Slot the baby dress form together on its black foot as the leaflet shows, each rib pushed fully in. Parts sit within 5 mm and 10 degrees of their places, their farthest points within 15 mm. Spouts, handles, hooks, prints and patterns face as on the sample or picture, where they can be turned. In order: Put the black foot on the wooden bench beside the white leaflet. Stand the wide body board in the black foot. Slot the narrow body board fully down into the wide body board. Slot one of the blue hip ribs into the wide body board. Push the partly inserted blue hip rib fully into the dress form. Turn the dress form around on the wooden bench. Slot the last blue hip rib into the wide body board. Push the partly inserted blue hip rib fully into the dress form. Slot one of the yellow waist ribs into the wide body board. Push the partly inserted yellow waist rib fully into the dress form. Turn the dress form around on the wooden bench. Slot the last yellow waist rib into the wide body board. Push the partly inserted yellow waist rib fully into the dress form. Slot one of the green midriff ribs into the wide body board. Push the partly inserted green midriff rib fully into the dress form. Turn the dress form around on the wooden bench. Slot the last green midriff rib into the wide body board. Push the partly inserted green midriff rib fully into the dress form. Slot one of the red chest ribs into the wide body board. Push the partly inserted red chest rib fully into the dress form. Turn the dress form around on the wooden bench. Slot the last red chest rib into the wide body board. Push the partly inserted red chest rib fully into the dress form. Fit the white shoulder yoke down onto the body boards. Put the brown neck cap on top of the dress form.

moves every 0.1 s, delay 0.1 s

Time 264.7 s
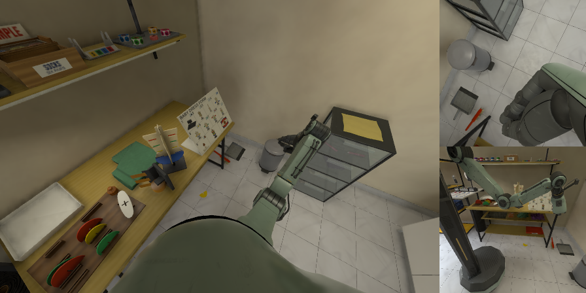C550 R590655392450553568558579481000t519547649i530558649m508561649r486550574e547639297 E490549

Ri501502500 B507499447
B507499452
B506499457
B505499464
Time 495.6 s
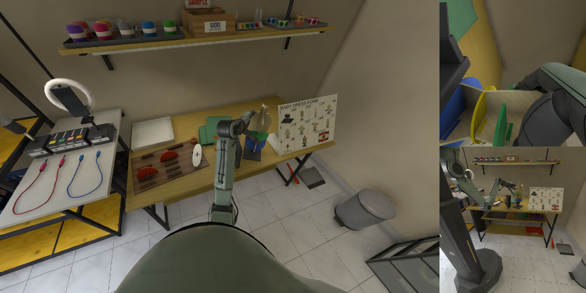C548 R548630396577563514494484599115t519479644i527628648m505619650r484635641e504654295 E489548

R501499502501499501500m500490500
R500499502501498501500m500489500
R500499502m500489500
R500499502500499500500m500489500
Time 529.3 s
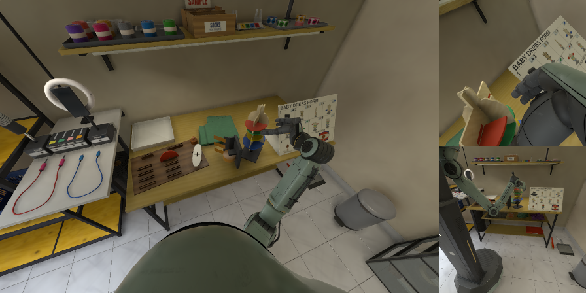C548 R563614382439549562573505568104t520494649i527618650m505618650r483619645e538652283 E489548

hold
hold
hold
R495503505t500496500i500504500m500504500r500504500
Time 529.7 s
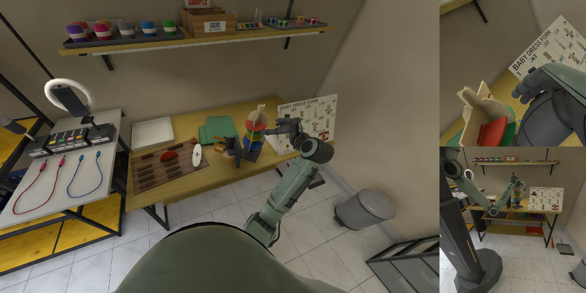C548 R562614382439549562573505568104t520494649i527618650m505618650r483619645e538652283 E489548

R490506509t500493499i500506500m500507500r500507500
R487509512499500500500t500491497i500509497m500510498r500510498
R487510513t500490496i500509496m500509497r500509497
R487510513i500510496
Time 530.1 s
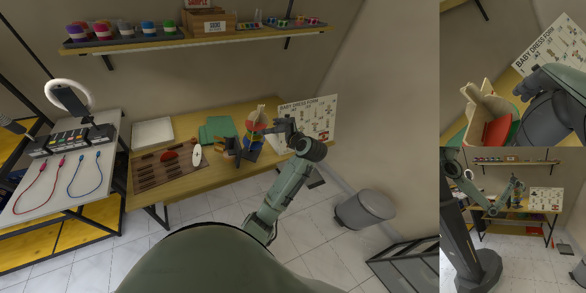C548 R558617387438549562573506568115t520487647i527624650m505627649r483627645e534653284 E489548

R488510512t500496498
R488509511m500501499
R490507509t500504502i500494502m500498501r500499501
R495503505500502500500t500507503i500490503m500494503r500495503
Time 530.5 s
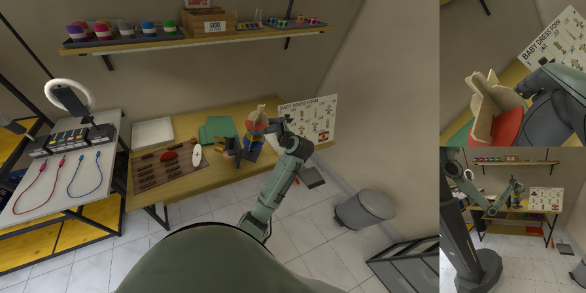C548 R553621392438549561573506568115t520481645i527631647m505631647r483631643e530655285 E489548

R499500500500503500500t500510504i500495502m500491503r500492503
R500499498500502500500t500503501i500501500m500489502r500489502
Rt500501500i500503499m500489500r500489500
R500500501500502499500m500489500r500489500
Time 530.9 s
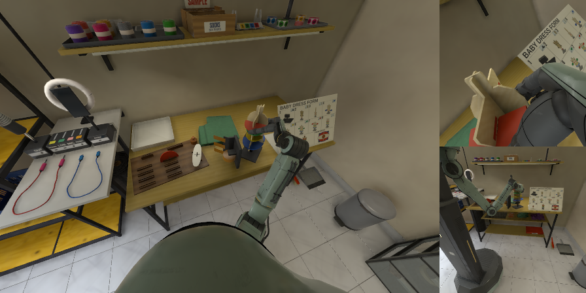C548 R552621392440549563575506566115t519486647i527624649m505620650r483621646e529655284 E489548

R501500502m500490500r500489500
R501500502499502500500i500499500m501500500r500497500
R501499502499503500500t501511503i500495501m500501500r500501500
R501499502500503500500t501524506i500490503m500498500r500504500
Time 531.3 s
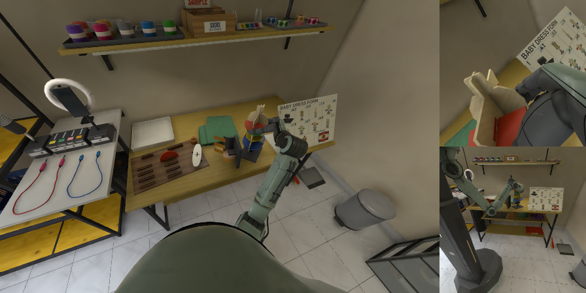C548 R553621393442550564577506564115t518483646i527622650m506613650r483612645e529655285 E489548

R501500502500503500500t502537506i500485503m500491500r501500500
R501500502499503500500t502536504i499485503m500490500r501495500
R501500503499503500500t501531502i499482501m500487499
Ri499482500m500487499r500495500
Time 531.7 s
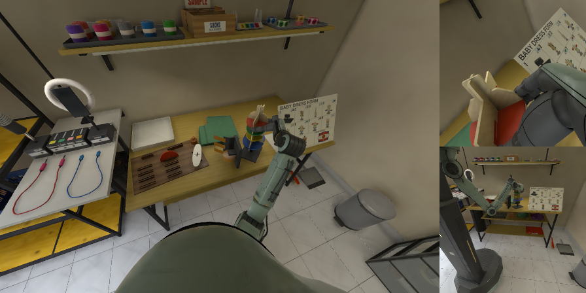C548 R554621394445551566579507561087t518504651i527613653m505609650r484611645e528655286 E489548

R500501502500502500500t503524501r500495500
Rt504526501i500489499m500488498r500495500
Rt505528500m500488498r500495500
Rt505529500r500496500
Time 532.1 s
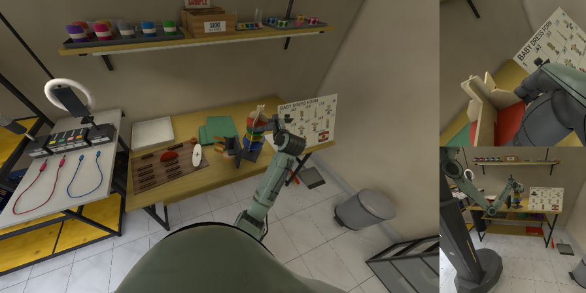C548 R554621394444551566579507561082t517503651i527602652m506606650r484605645e529655286 E489548

Rt504522501i499495500m500490499r500498500
Rt501507501i500498500m500497500r500501500
Rt500499500i500500501m499500500
Ri500501500m500501500r500502500
R499500501t500500501m500501500r500502500
Rt500500501i500501500m500501500r500503500
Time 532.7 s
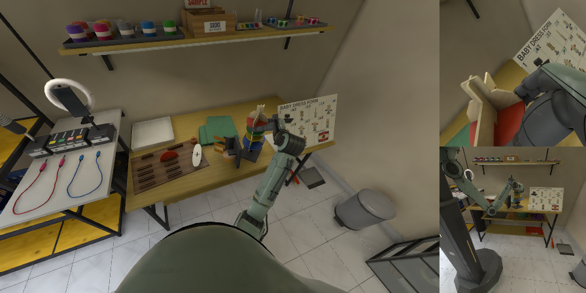C548 R554621394445551567580507560087t517500650i527605652m505608650r484606645e528655286 E489548

Rm500501500
Rm500501500
hold
hold
